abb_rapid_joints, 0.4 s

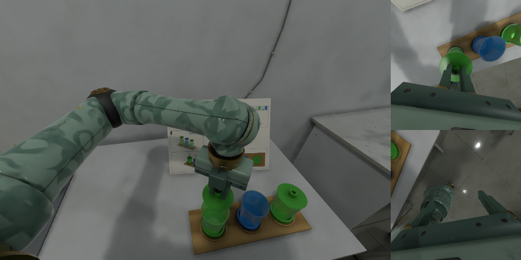R joints 65 83 -33 141 154 -136 111, 324 -336 236, 0 -1 -100, -4 -100 1, 102. L joints 99 30 -82 121 132 -120 134, 400 86 185, 0 0 -100, 4 -100 0, 20. Torso joints 248. Base. Head 27 37. Camera 182 39 541, 71 36 -60, 46 -89 0
T_ROB_R: MoveAbsJ [64.9,82.9,-32.9,140.7,153.6,-135.7,110.8], vmax, fine, tool0;
T_ROB_R: g_MoveTo 101.9;
T_ROB_L: MoveAbsJ [98.5,29.9,-82.1,121.3,131.8,-119.7,134.3], vmax, fine, tool0;
T_ROB_L: g_MoveTo 19.8;
Set_torso [247.6];
Set_base [0.0,0.0,0.0];
Set_head [27.1,37.1];

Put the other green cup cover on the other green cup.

T_ROB_L: MoveAbsJ [94.2,29.8,-83.9,123.0,125.6,-117.7,134.5], vmax, fine, tool0;
T_ROB_L: g_MoveTo 11.9;
Set_base [0.1,-0.1,0.0];
